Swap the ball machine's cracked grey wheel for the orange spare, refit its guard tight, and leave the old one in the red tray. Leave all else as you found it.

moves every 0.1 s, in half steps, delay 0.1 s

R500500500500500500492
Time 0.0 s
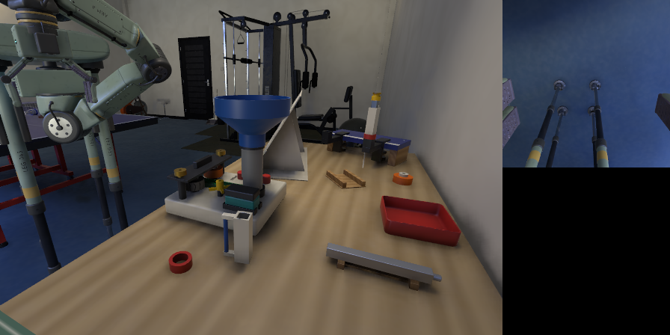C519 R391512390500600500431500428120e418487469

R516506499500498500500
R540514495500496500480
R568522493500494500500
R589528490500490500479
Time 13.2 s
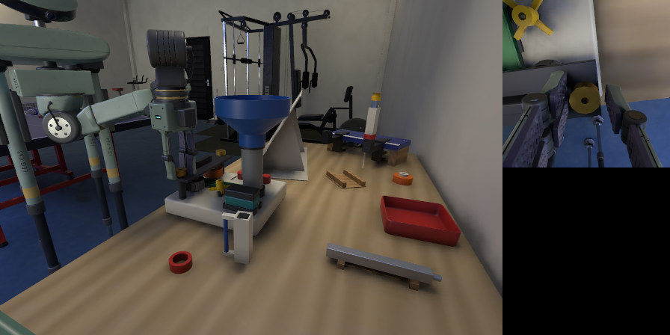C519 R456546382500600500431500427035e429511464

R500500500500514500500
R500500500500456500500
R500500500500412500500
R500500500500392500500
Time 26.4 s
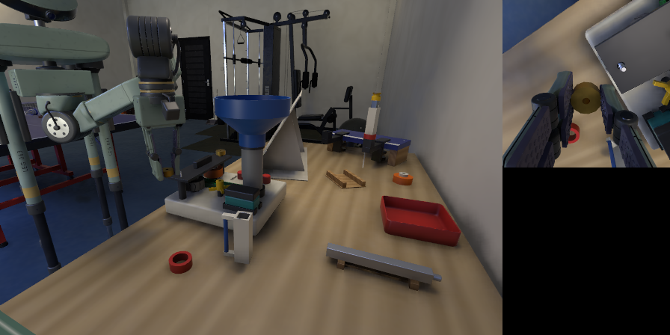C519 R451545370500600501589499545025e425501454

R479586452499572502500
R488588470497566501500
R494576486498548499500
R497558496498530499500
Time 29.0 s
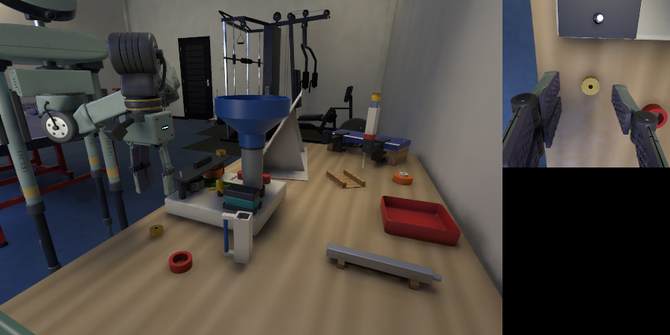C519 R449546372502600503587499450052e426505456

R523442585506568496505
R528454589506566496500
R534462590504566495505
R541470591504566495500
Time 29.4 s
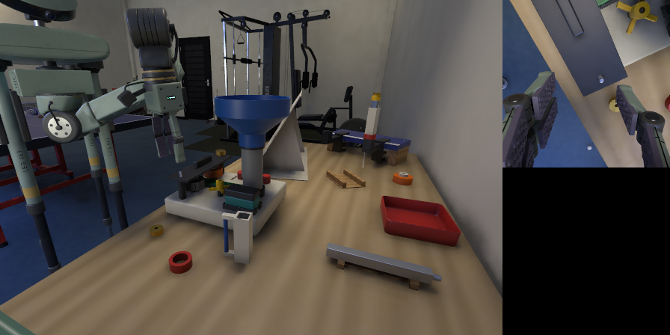C519 R455535390508600504553499415060e425501470

R543476590504566495504
R546482589504566495500
R550484589503566495504
R553486583500564496500e479496567
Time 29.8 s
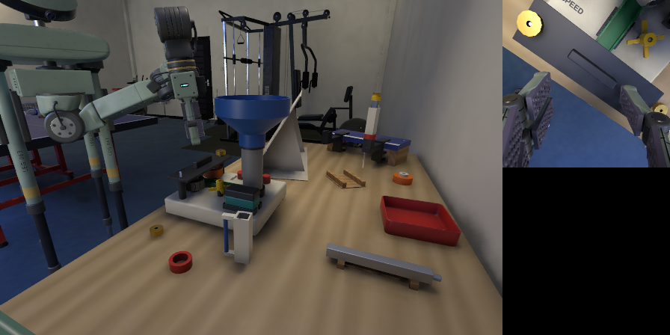C519 R464531409513599501508500400068e423503485

R554488577500558496500e479494557
R547490563502538496500
R537496542501516498500
R523498522
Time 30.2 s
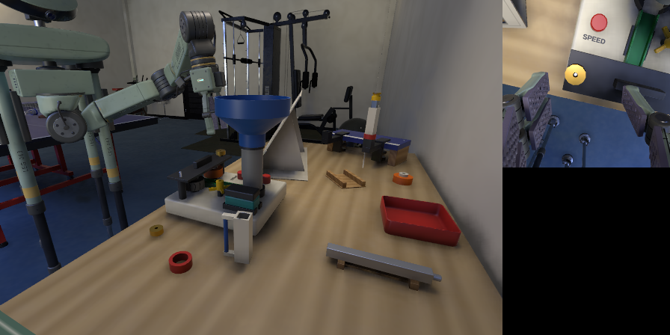C519 R474529422514599497480500402068e420503494

R508498511500500500503
R500500500501500498503
R500500500501500498503
R500500500
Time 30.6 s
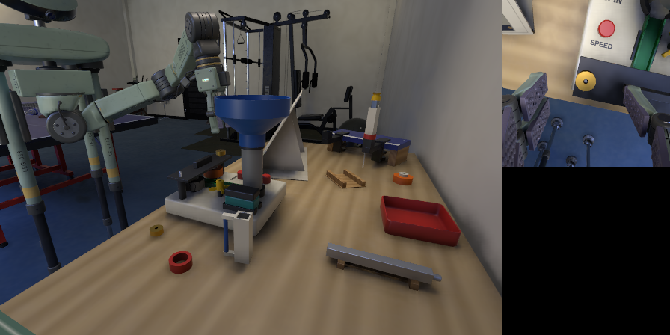C519 R475529424515599497479500402071e420503495

hold
hold
R498520499502500510485
R498540499504500520474
R501554498505500522500e511512481
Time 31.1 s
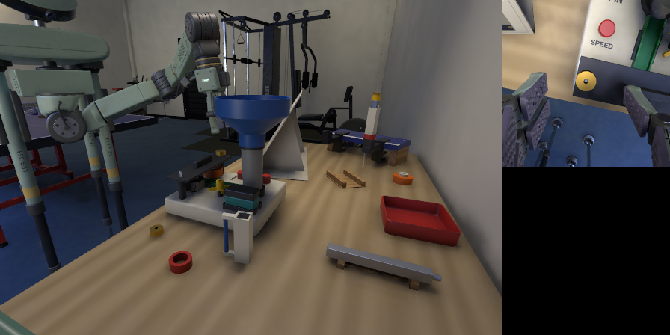C519 R475531424511599498479500402068e421505493

R498556499505500518500e505502489
R497548501502500510500e502506501
R500540500
R502534501
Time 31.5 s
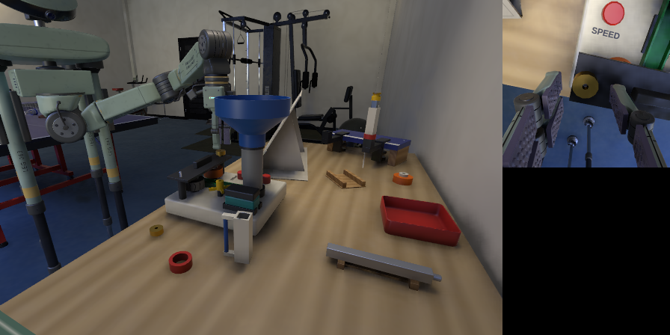C519 R475542423500600500479500402045e422507492

R500522500500500500471
R500512500
hold
R500502500
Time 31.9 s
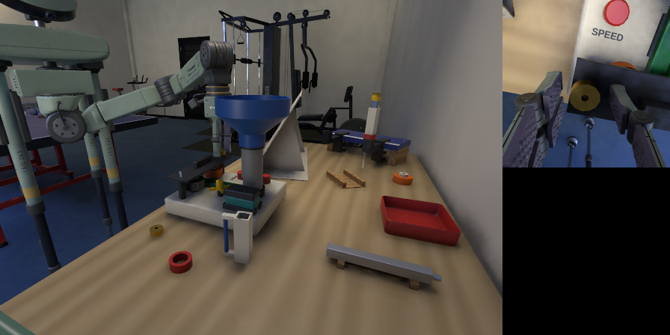C519 R475546423500600500479500402039e422509493

hold
hold
hold
hold
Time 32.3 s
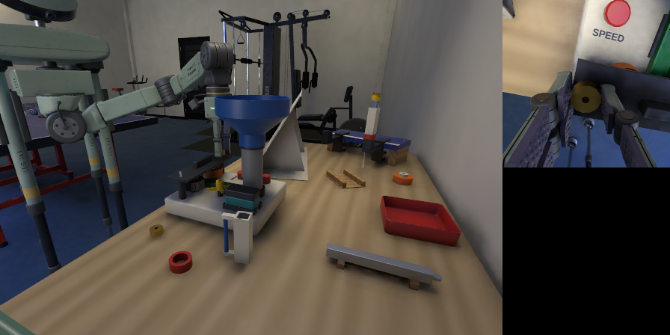C519 R475546424500600500479500402026e422509493

R498500499500454500500
R498500499500406500500
R498500499500384500500
R498500499500382500500
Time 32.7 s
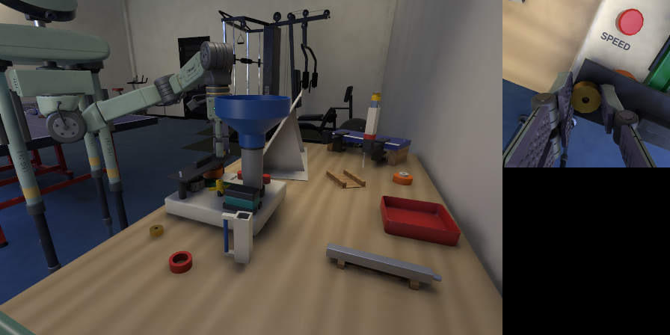C519 R475546424500600500521500402025e422506493

R498500499500384500500
R498500499500384500500
R498500499500382500500
R498500499500388500511
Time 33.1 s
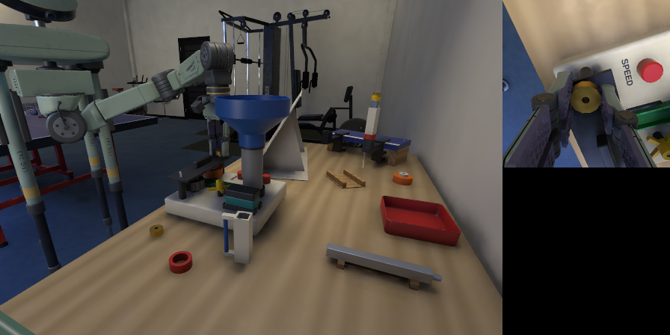C519 R475546424500600500580500440025e420503493

R498500499500434500500
R500498500500482500500
R502498501500544500500
R500500500500588500500
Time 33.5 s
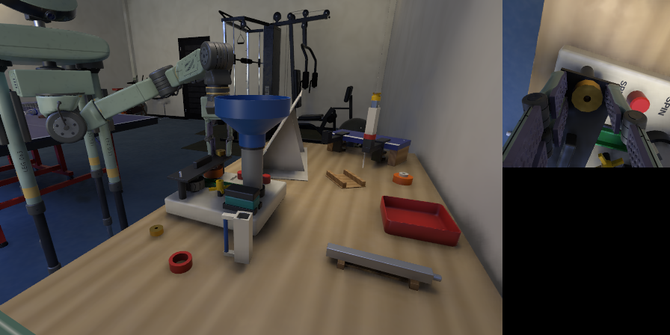C519 R475546424500600500599500483036e420501493

R498500499500608500500
R500500500500610500500e505516503
R500500500500612500500
R500502500500614500500
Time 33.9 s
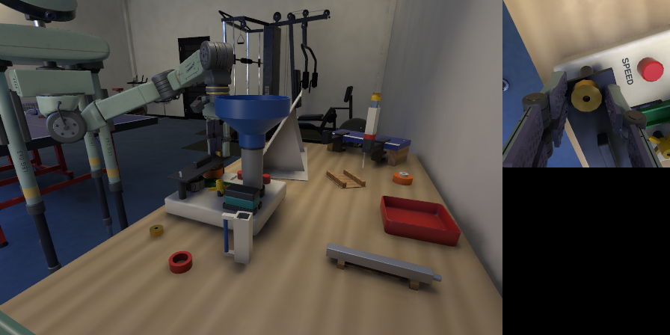C519 R475546424500600500559500419036e421505493

R501500498500614500500
R500500500500610500500
R500500500500614500500
R498500499500606500480
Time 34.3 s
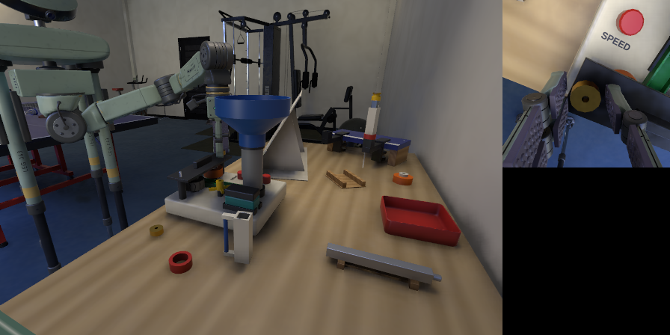C519 R475546424500600500481500402036e423509493

R500500500500566500500
R500500500500514500500
R500500500500456500500
R500500500500412500500
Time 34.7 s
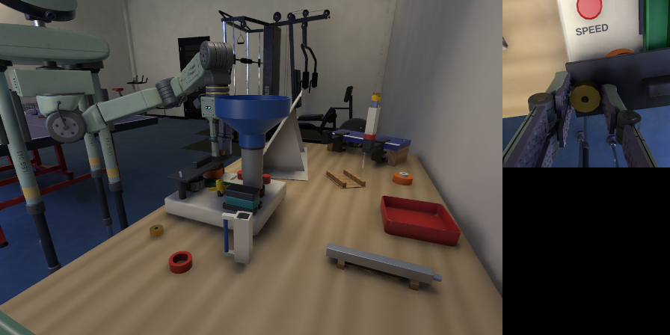C519 R475546424500600500449500414026e423510493

R500500500500390500500
R500500500500386500500
R500500500500386500500
R500500500500386500500
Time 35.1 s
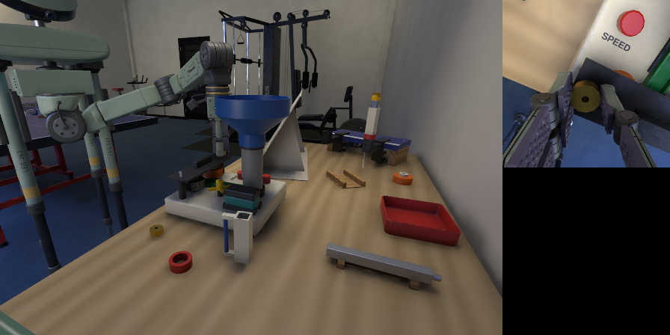C519 R475546424500600500524500403025e422507493

R500500500500386500500e489474499
R500500500500388500500
R499500502500386500500
R499500502500394500511
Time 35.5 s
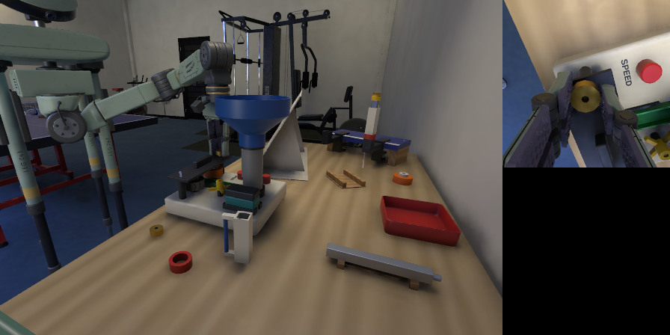C519 R475546424500600500587500451025e420502493

R497500501500434500500
R498500499500486500500
R500500500500544500500
R500500500500588500500
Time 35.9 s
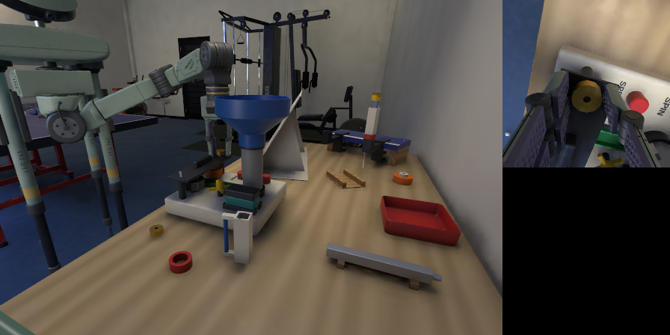C519 R475546424500600500598500482036e419501493

R500500500500608500500
R500500500500612500500
R501500498500614500500
R500500500500614500500
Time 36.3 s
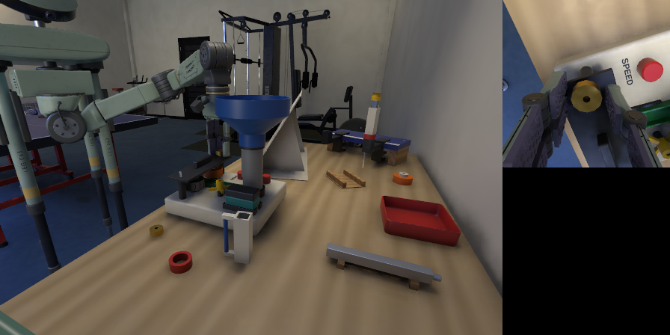C519 R475546424500600500558500419036e421506493

R498500499500612500500
R498502499502612501500
R501500498500612500500
R500500500500604500480
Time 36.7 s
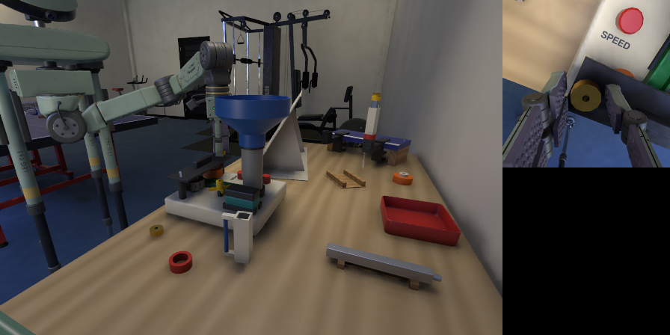C519 R475546423500600500490500400036e422509493

R499500502500564500500
R500500500500514500500
R500500500500456500500
R501500498500412500500
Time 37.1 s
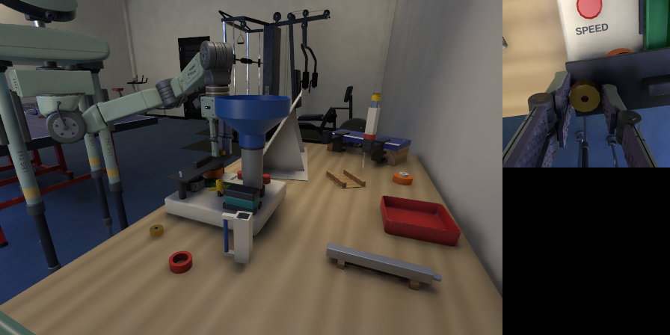C519 R475546424500600500449500414026e423511493

R501500498500390500500
R501500498500386500500e491474500
R501500498500388500500
R500500500500388500500
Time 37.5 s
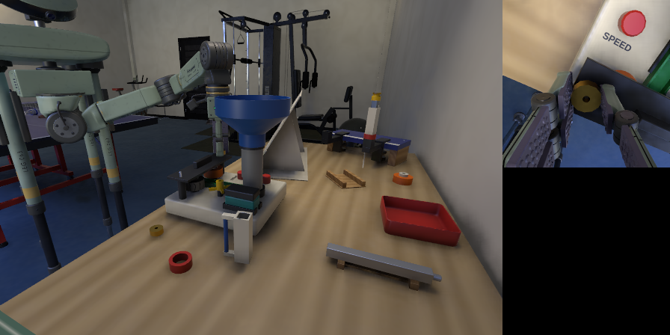C519 R475546424500600500524500403025e421506493

R500500500500386500500
R500500500500386500500
R500500500500388500500
R500500500500394500511
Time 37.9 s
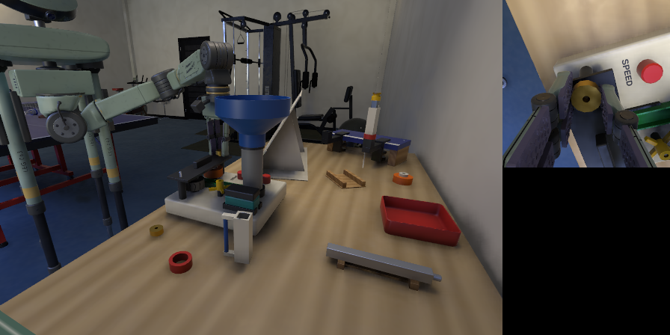C519 R475546424500600500587500451025e420502493

R500500500500436500500
R500500500500484500500
R500500500500544500500
R500500500500588500500
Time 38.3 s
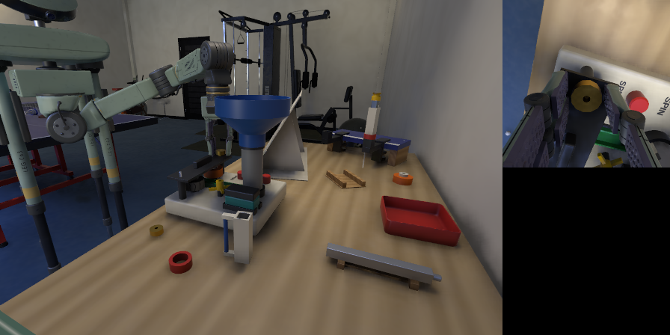C519 R475546424500600500599500486036e419500493

R500500500500608500500
R500500500500612500500
R500500500500612500500
R498500499500616500500
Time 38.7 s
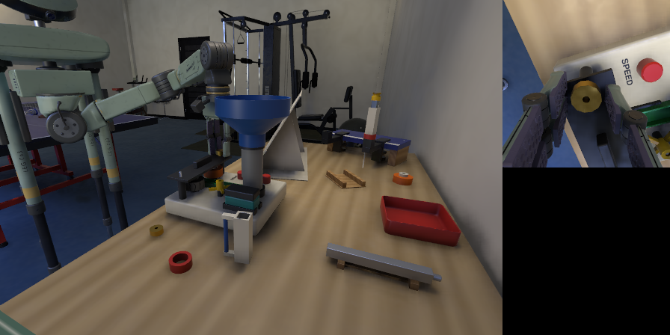C519 R475546424500600500559500419036e421506493

R499500497500614500500
R500500500500614500500
R500500500500614500500
R499500502500604500480
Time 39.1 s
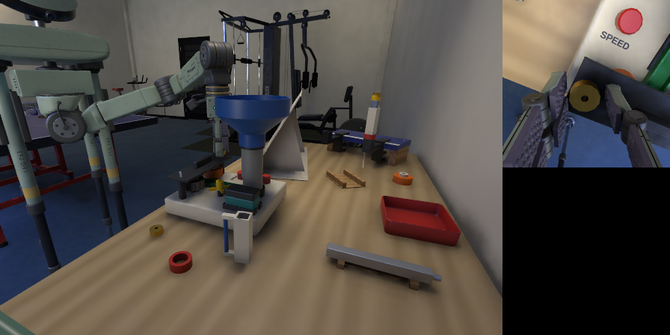C519 R475546424500600500481500402036e423510493

R500500500500566500500
R500500500500514500500
R500500500500456500500
R500500500500412500500
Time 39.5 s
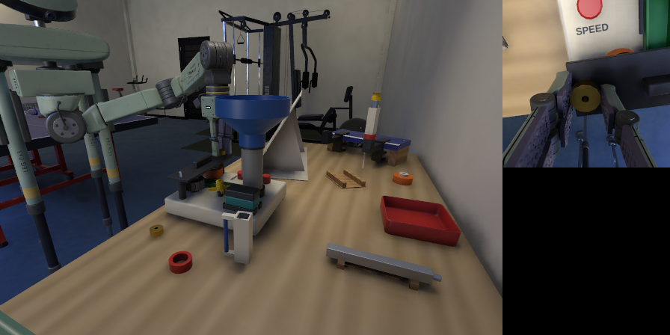C519 R475546424500600500449500414026e423511493

R500500500500390500500
R500500500500388500500e493478501
R500500500500386500500
R500500500500388500500
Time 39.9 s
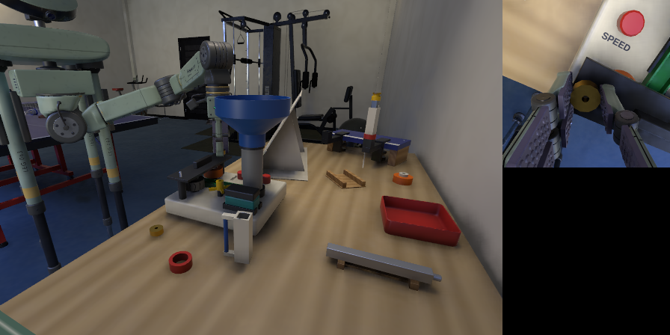C519 R475546424500600500524500403025e422507493

R500500500500388500500
R500500500500386500500
R499500502500388500500
R499500502500394500500
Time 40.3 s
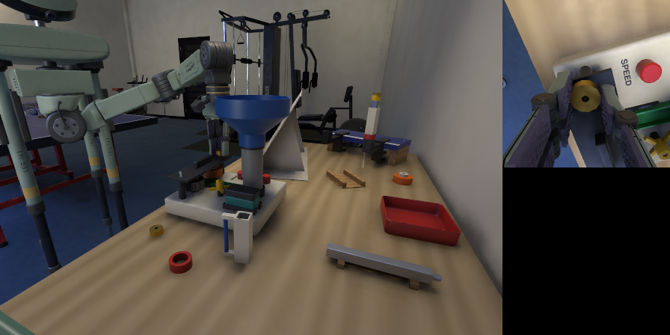C519 R475546424500600500587500451025e420502493

R499500502500432500500
hold
hold
hold
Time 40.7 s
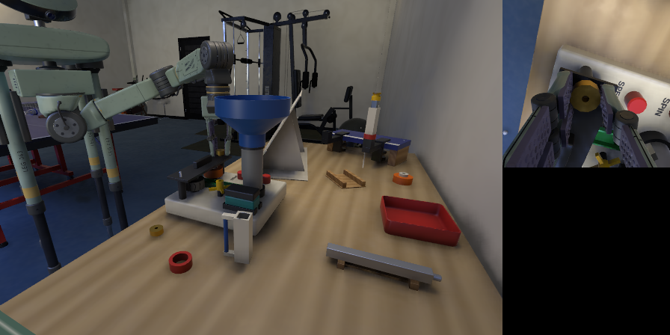C519 R475546424500600500599500490025e419501493

R497500501500502500511
R497500501500512500500
R498500499500550500500e502504501
R500500500500592500500
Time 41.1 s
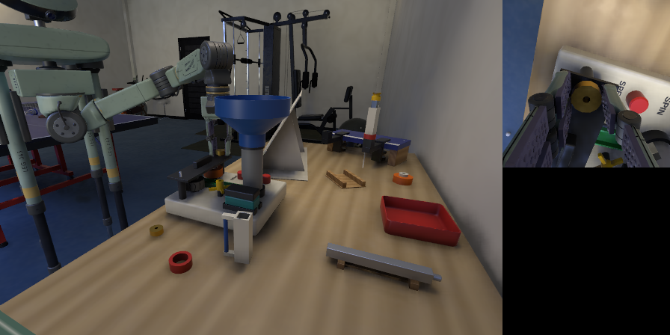C519 R475546424500600500597500476036e419501493

R500500500500612500500
R500502500500614500500
R501500498500616500500
R500500500502616501500
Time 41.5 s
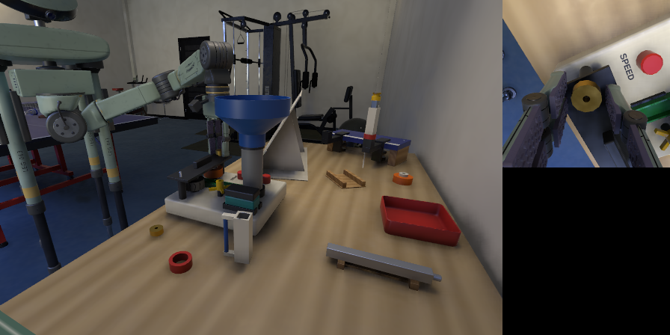C519 R475546424500600500549500413036e421506493

R498500499500616500500
R500500500500604500480
R500500500500566500500
R500500500500516500500
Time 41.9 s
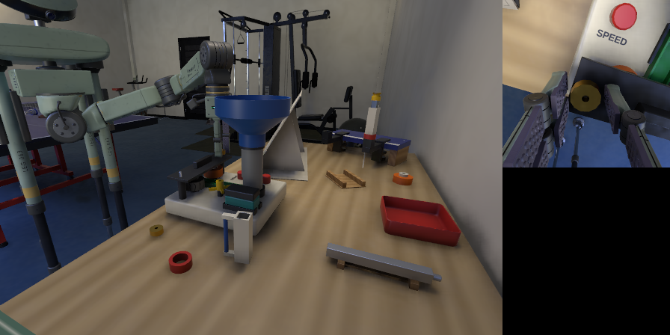C519 R475546424500600500481500402028e423509493

R500500500500456500500
R500500500500410500500
R500500500500388500500
R500500500500386500500
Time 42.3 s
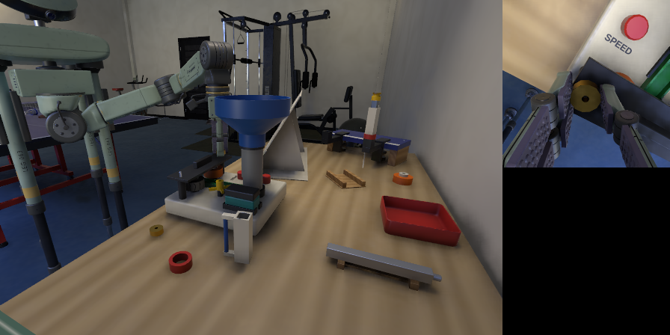C519 R475546423500600500531500405025e422507493

R500500500500384500500
R500500500500384500500
R499500502500386500500e490472497
R499500502500394500511
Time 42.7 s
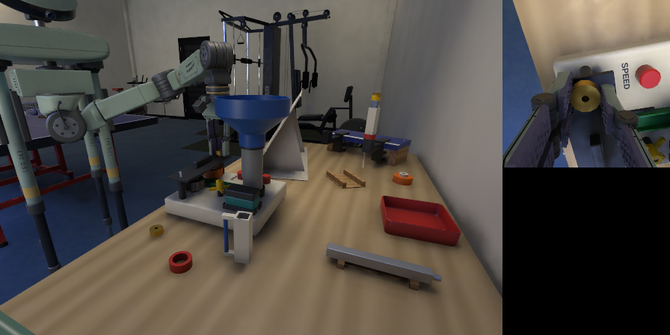C519 R475546423500600500592500460025e420502493

R499500502500434500500
R499500502499484502500
R497500501500544500500
R497500501500590500500
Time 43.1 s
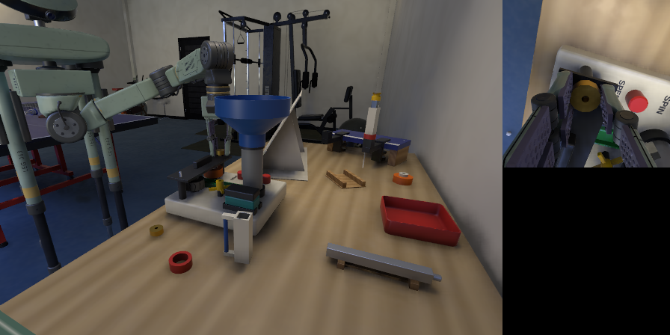C519 R475546423500600500597500476025e419501493

R498500499500612500500
R500498500500616500500
R500500500500618500500
R500502500502616501500
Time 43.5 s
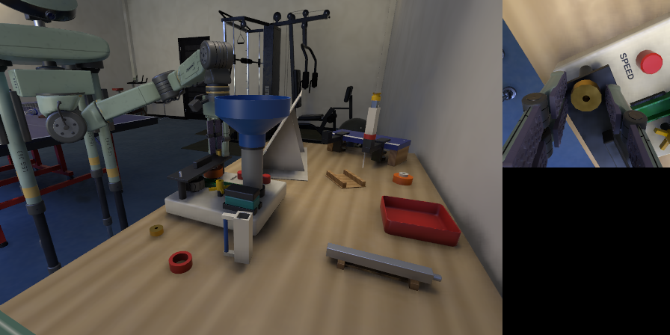C519 R475546424500600500549500413036e421506493

R498500499500616500500
R501500498500608500480
R500500500500566500500
R500500500500516500500
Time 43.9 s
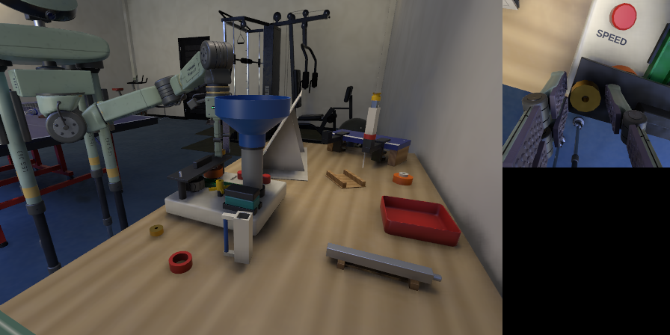C519 R475546423500600500481500402031e423510493

R500500500500456500500
R500500500500410500500
R500498500500388500500
R500498500500386500500
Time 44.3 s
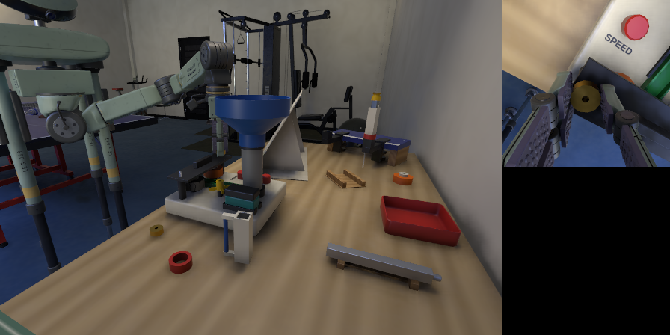C519 R475546424500600500532500405025e422507493

R500498500500386500500
R500498500500386500500e489472499
R500498500500386500500
R499498502500392500511
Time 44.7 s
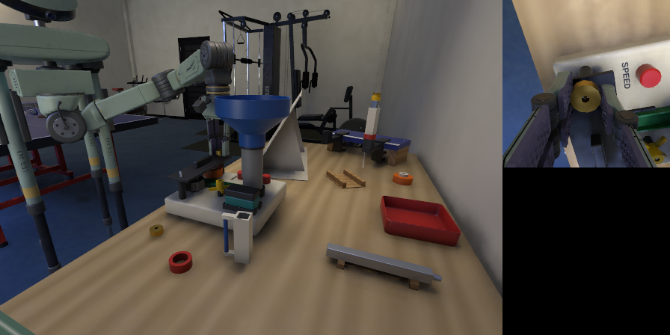C519 R475546424500600500587500450025e421504493

R499498502500432500500
R498498499500484500500
R500500500500544500500
R500502500500590500500
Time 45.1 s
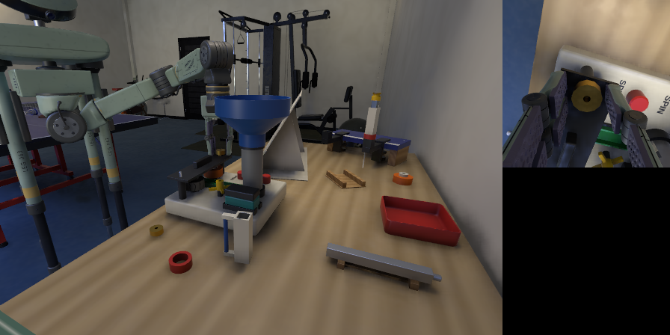C519 R475545424500600500598500482036e419501493

R500500500500610500500
R501500498500616500500
R501500498500616500500
R500502500500614500500
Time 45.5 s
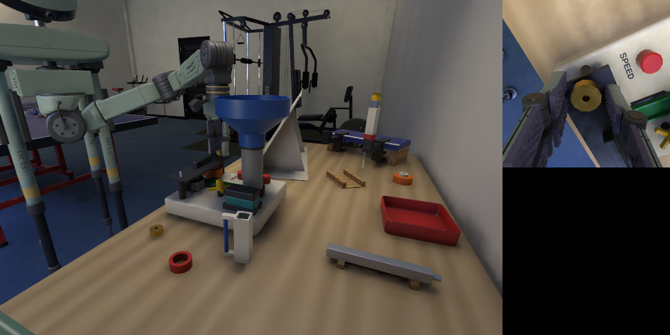C519 R475545423500600500549500413036e422506493

R498500499500616500500
R500500500501606498480
R500500500501564498500
R499500502500516500500
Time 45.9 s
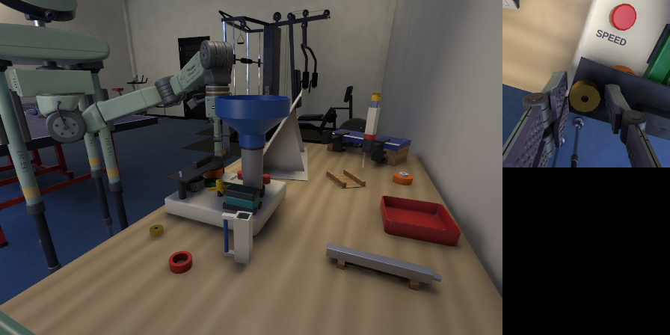C519 R475546423500600500481500402029e423510493

R500500500500456500500
R500500500500410500500
R500500500500388500500
R500500500499384502500
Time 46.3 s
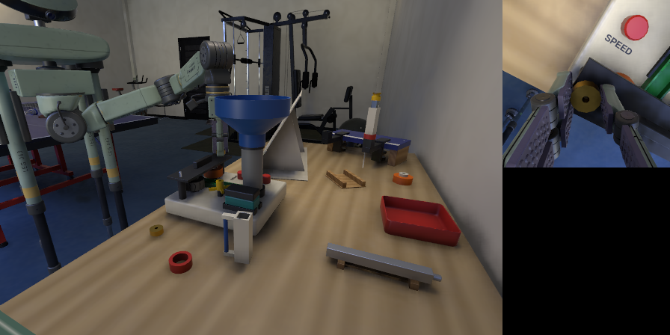C519 R475546424500600500533500405025e422507493

R500500500500386500500
R500500500500388500500e489472499
R500500500500388500500
R500500500500394500511
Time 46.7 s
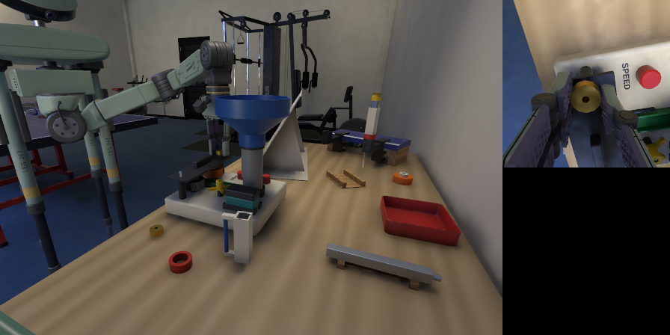C519 R475546424500600500591500459025e420502493

R500500500500432500500
R498500499500484500500
R500498500500544500500
R500498500500590500500
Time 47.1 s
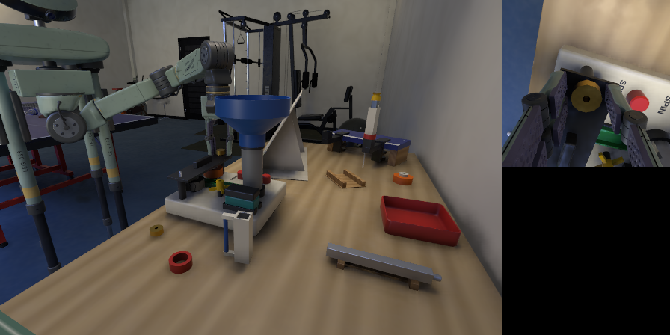C519 R475545424500600500597500475036e420501493

R500500500500610500500
R500502500500614500500
R498500499500614500500
R500500500500616500500
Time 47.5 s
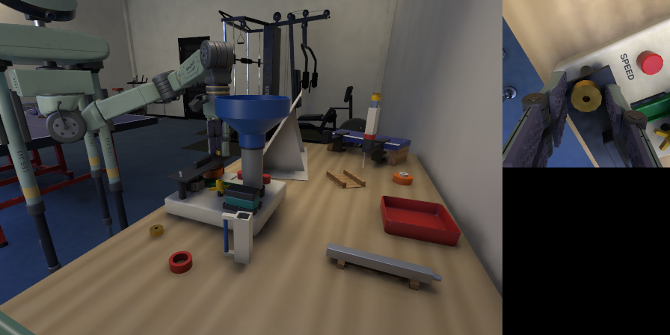C519 R475545424500600500548500412036e421506493

R500500500500614500500
R500502500500606500480
R498500499500566500500
R500500500500514500500
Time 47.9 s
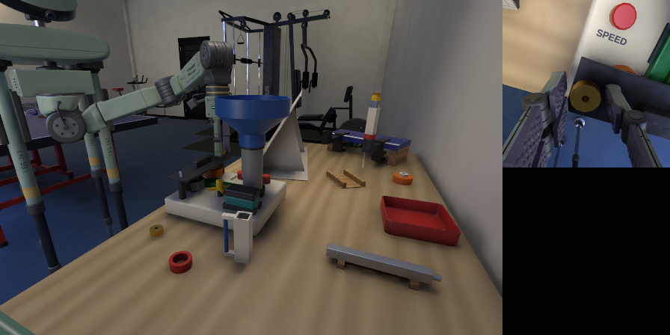C519 R475546424500600500481500402033e423510493

R500500500500456500500
R501500498500410500500
R501500498500388500500
R500500500500386500500
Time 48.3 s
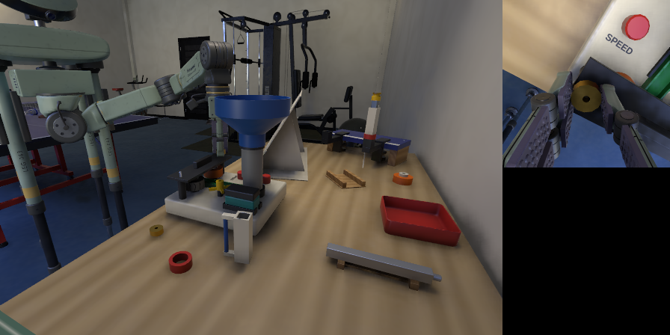C519 R475546424500600500532500405025e422507493

R500498500500386500500
R500498500500386500500
R500498500500384500500e489472499
R500498500500394500500
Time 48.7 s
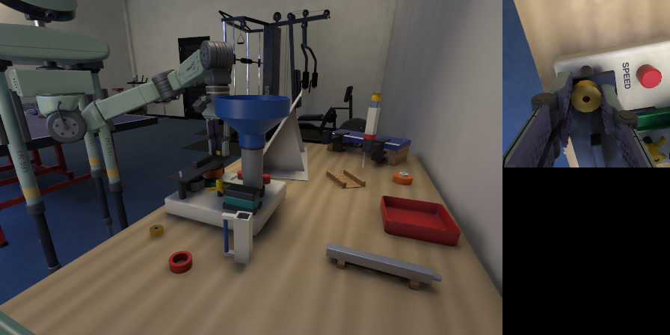C519 R475546424500600500591500460025e420503493

R500498500500430500500
R500498500500474500500
hold
hold
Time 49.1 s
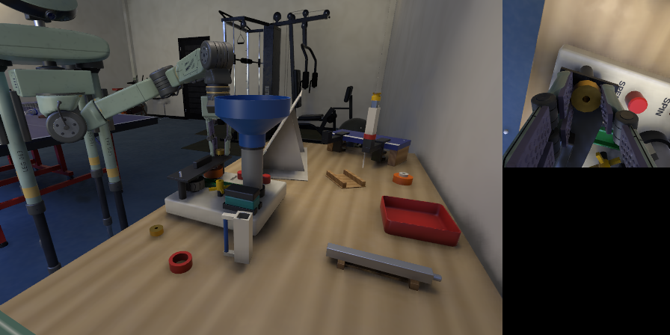C519 R475546424500600500599500489025e419501493

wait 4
R500498500500502500511
R500498500500512500500
R500498500500548500500
R500498500500586500500
R500500500500604500500
